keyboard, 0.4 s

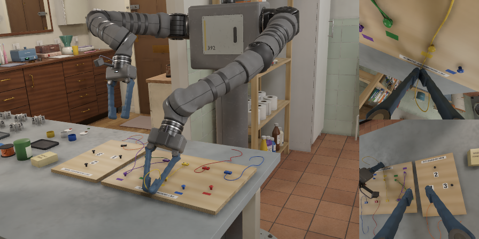R -219 317 1161, -9 91 -39, -86 13 50, 37. L -107 453 888, -37 77 -51, 91 18 -38, 0. Camera 487, -2 29 96, 100 6 0

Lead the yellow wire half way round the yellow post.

L> d33 s5 i9 q15 j4
